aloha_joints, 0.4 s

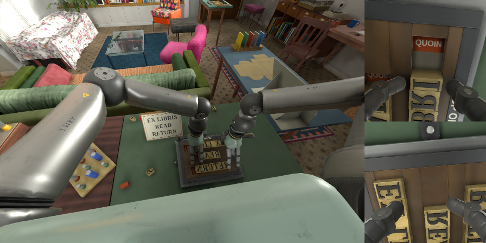R joints 101 59 -124 134 -68 -13 -19, 348 -276 82, 0 0 -100, -100 1 0, 47, tips 0 -33 145, 23 101 131, 0 32 147, -23 103 129. L joints 91 -10 -112 90 -68 1 10, 396 -116 55, -1 0 -100, 100 0 -1, 44, tips 0 32 145, 23 -93 137, 0 -29 146, -23 -93 137. Torso joints 786. Base. Head -9 54. Camera 127 -14 682, 57 -9 -81, -15 -99 0
[1.587, -0.176, -1.960, 1.577, -1.178, 0.017, 0.183, 0.35, 0.000, 0.032, 0.145, 0.023, -0.093, 0.137, 0.000, -0.029, 0.146, -0.023, -0.093, 0.137, 1.763, 1.038, -2.166, 2.345, -1.192, -0.223, -0.327, 0.37, 0.000, -0.033, 0.145, 0.023, 0.101, 0.131, 0.000, 0.032, 0.147, -0.023, 0.103, 0.129, 0.786, 0.000, 0.000, 0.000, -0.151, 0.948]

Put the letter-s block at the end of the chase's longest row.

[1.634, -0.125, -1.946, 1.646, -1.186, 0.038, 0.103, 0.38, 0.000, 0.033, 0.145, 0.023, -0.101, 0.130, 0.000, -0.032, 0.146, -0.023, -0.098, 0.133, 1.763, 1.036, -2.166, 2.345, -1.192, -0.223, -0.326, 0.38, 0.000, -0.034, 0.145, 0.023, 0.104, 0.128, 0.000, 0.031, 0.147, -0.023, 0.103, 0.129, 0.786, 0.000, 0.000, 0.000, -0.151, 0.948]
